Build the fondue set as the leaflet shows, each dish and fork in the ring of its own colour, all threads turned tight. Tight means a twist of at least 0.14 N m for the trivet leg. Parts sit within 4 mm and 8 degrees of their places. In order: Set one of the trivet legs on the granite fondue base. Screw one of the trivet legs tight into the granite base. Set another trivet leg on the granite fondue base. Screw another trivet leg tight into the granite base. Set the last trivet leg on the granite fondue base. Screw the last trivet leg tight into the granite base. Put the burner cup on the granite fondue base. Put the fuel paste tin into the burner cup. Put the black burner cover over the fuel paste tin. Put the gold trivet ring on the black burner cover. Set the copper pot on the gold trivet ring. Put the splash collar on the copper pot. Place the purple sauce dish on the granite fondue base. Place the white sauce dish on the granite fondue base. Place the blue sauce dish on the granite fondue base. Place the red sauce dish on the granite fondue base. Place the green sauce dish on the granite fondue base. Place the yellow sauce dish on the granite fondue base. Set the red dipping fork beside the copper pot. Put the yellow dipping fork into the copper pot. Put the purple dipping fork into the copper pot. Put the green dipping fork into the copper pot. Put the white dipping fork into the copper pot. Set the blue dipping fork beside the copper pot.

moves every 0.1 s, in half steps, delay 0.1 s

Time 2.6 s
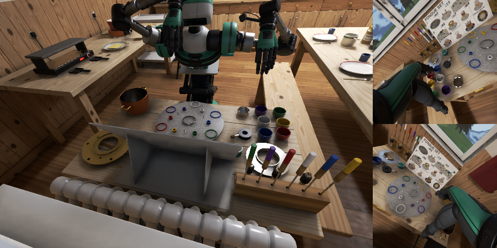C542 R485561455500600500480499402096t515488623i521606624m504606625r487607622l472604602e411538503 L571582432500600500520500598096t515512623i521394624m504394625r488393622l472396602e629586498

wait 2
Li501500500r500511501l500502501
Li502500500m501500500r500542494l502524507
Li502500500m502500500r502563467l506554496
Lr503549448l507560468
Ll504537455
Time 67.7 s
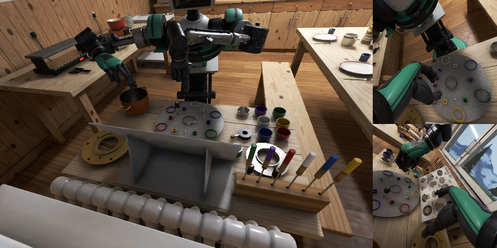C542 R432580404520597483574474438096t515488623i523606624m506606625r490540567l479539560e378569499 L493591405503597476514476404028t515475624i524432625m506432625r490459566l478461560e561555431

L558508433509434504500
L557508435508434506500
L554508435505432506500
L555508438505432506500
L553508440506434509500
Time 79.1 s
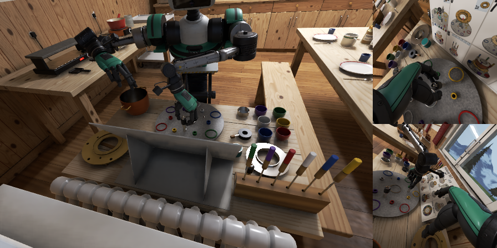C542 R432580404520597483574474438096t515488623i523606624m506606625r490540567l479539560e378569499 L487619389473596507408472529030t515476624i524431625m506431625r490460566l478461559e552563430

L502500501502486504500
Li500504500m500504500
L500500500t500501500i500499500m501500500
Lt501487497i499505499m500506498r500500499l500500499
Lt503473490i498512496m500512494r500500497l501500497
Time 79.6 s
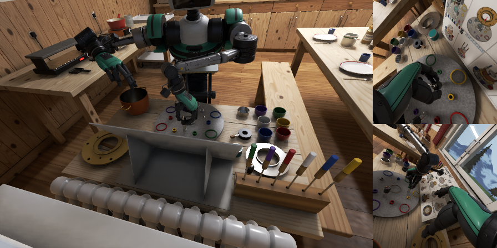C542 R432580404520597483574474438096t515488623i523606624m506606625r490540567l479539560e378569499 L487619389469595505407469517022t515472624i524435625m506435625r490460566l478461559e553564430

Lt504465485i497517494m499517492
L500498500500504500500t503468486i498515495r500500497l501499497
L501498498500530500500t503468487m499518492r500500497
L499500497499560502500t503471489i498513496m499517493l500499498e526488498
L498500496499586502500t502474490i498512496m499515493r500499497l500500498
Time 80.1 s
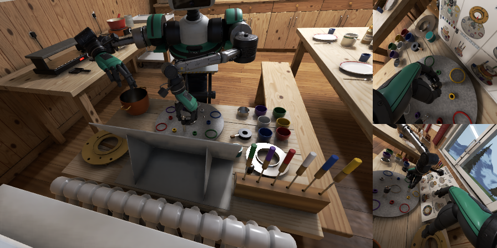C542 R432580404520597483574474438096t515488623i523606624m506606625r490540567l479539560e378569499 L487619389471595509410470530019t515470624i524437625m506435625r490460561l479460555e553563430

L498500496500604500500t502478492i498509497m500512495l500500498
L496500495500614500500t501481494i499508498r500499497l500499498e543492501
L495500497500616500500t501483495i499507498m501510496l500499498
L494500498500614500500t501484495r500499498
L493500500502614501500t501485495i499506498m500509496l500499499e537504503
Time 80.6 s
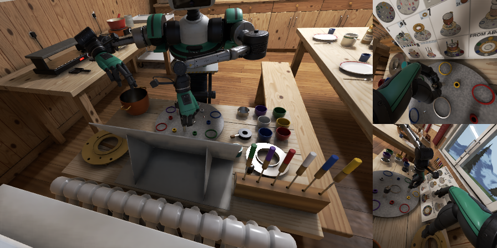C542 R432580404520597483574474438096t515488623i523606624m506606625r490540567l479539560e378569499 L487619389494595530481470594020t515471624i524436625m506436625r490458557l478459552e565561430

L492500502502614501500t500485496m500509497r500499499
L493500503499614502500t501484495r500499499
L492500504499614502500t501480494i498508498m500511496e516514501
L494500505500614500500e504514501
L495500507500614500500e496516499
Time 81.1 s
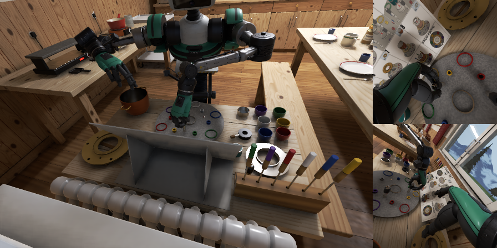C542 R432580404520597483574474438096t515488623i523606624m506606625r490540567l479539560e378569499 L487619389523595520570470565020t515471624i523437625m506436625r490457556l478458551e569564431

L495500507500616500500e484520499
L497500508500616500500e474520499
L499500509500614500500t502482494i499506498m500510496e465516498
L499500509499614497500t502482495m500509496e458510498
L502500508499616497500t501483495e451506498
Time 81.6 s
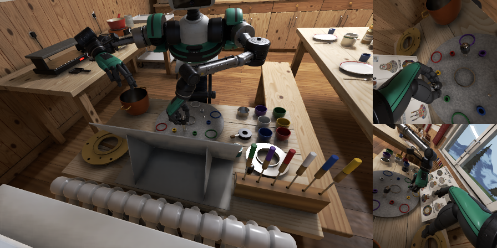C542 R432580404520597483574474438096t515488623i523606624m506606625r490540567l479539560e378569499 L486619389529595490592469474020t515472624i523437625m506436625r490457556l478458551e562568430

L503500507499616497500i499505498
L504500508499616497500m500508497
L505500506499616497500
L507500505499616497500t501481494i499506499m499509496e454490503
L508500503499614497500e462484503
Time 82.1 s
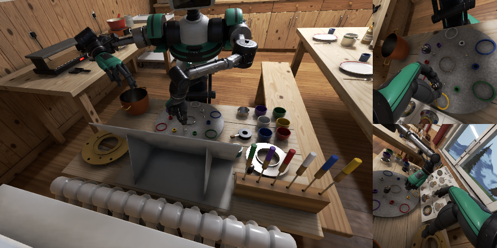C542 R432580404520597483574474438096t515488623i523606624m506606625r490540567l479539560e378569499 L486619390510595470534469411020t516472624i523437624m506437625r490457556l478458551e553569431

L508498503499612497500e469486503
L506498499498600496500e476488503
L504498501498580496500t499485496i500505499m500506498
L503498499499546497500t499495499i500502499m500502499
L502498501499518497500t499501500i500499500m500499500
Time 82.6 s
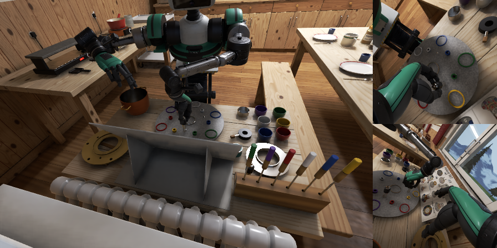C542 R432580404520597483574474438096t515488623i523606624m506606625r490540567l479539560e378569499 L487619390484595473454469417020t517472624i524436625m505438625r490457556l478458551e546566431

Lt499501500m500498500
Lt500502500i499498500m500497500
L501498498t500502500i500497500m500497500
Lm500497500
Lm500497500r500500501l500500501
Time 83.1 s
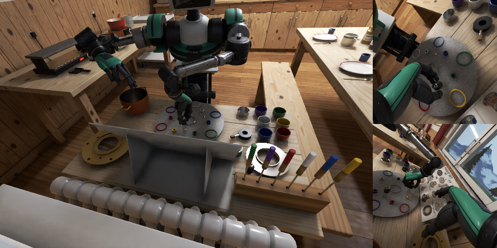C542 R432580404520597483574474438096t515488623i523606624m506606625r490540567l479539560e378569499 L487619390484595473453469418027t516476624i523433625m505434625r490457556l478458551e546565431

Lt499500500i500499500r500500503l501502503
Li500499500m501498501r500501504l500501503
Li500499500r500502506l501502505
Lr500502505l500501503
Li500499500r500499503
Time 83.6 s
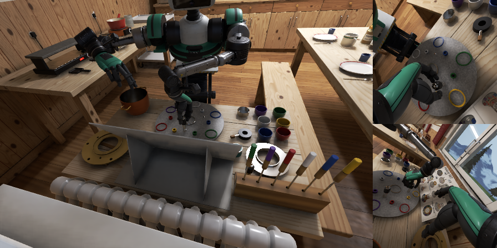C542 R432580404520597483574474438096t515488623i523606624m506606625r490540567l479539560e378569499 L487619390484595473453469418030t515476624i524431625m506431626r490459563l478461556e546565431

L500500500500496500500r500500502l500500502
L499500502500470500500r500500502
L496500502499440502500
L494500501499412502500r500501501l501500501e514506497
L496498499502396501500l501500501
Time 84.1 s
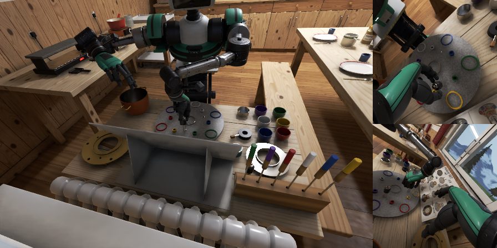C542 R432580404520597483574474438096t515488623i523606624m506606625r490540567l479539560e378569499 L486619390495595468487468406030t515476624i524431625m506431626r490459565l478461558e547567431

L496498499502388501500
L494500498501386503500e542508495
L495500497499386502500
L496498495499386502500
L498498496501386503500e554500498
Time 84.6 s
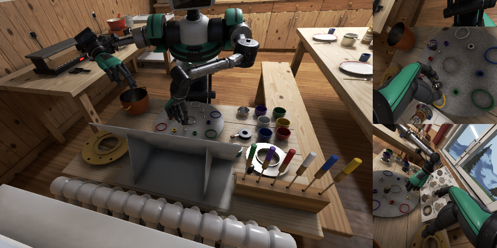C542 R432580404520597483574474438096t515488623i523606624m506606625r490540567l479539560e378569499 L486619389524595479573468439030t515476624i524431625m506431626r490460566l479461559e557569430

L499498494501384503500
L499500494499386502500
L501500496499386502500e542486502
L501498496501386503500
L503498495502386501500
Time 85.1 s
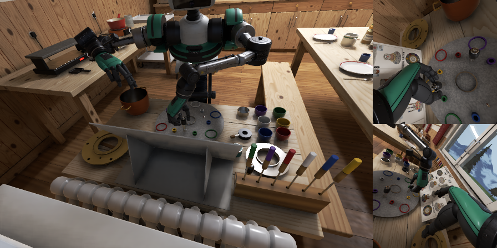C542 R432580404520597483574474438096t515488623i523606624m506606625r490540567l479539560e378569499 L486619389529595509590470531030t515476624i524431625m506431626r490460566l479461559e568566431

L505500496502386501500e513478502
L505500496500384500500
L504500498500384500500
L504500501500386500500e482484498
L506498499500386500500
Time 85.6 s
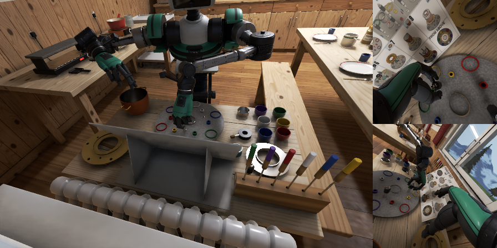C542 R432580404520597483574474438096t515488623i523606624m506606625r490540567l479539560e378569499 L487619389509595529530470590030t515476624i524431625m506431626r490460566l479461559e569562431

L507498500500386500500
L505500503502384501500e462496498
L504500505502384501500
L504498505500384500500
L503502507501388498500e454508500
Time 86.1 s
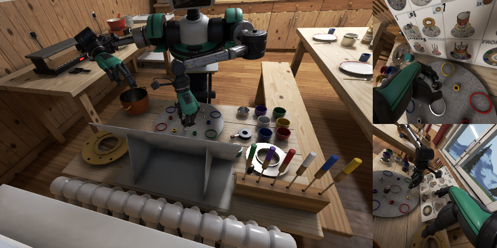C542 R432580404520597483574474438096t515488623i523606624m506606625r490540567l479539560e378569499 L487619389477595520431469566030t515476624i524431625m506431626r490460566l479461559e559561430

L501500506503402499500
L502498504503420499500t500497500i500502500m500503500
L502498504500454500500t500495500i500504500m500506500
L501500503500484500500t500495500
L500500500500498500500i500504500
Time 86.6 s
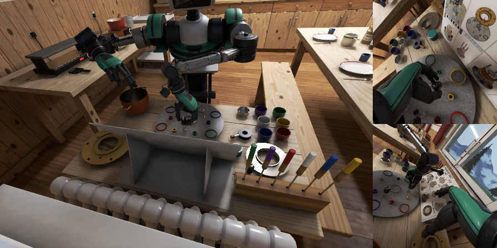C542 R432580404520597483574474438096t515488623i523606624m506606625r490540567l479539560e378569499 L487619389469595505407469518023t515472625i524434625m506435626r490460566l479461559e553563430

Lt500491497i500503499m500505497r500500499
Lt501482494i499506498m499509496r500500497l500500497
L500500500500506500500t502480494i499507498m499510496
L500498500500530500500t502482494r500500497
L499500497500558500500t502482494i499507498m500511496r500500497l501499498
L498500496500586500500t501483495r500500497l501499498e533486498
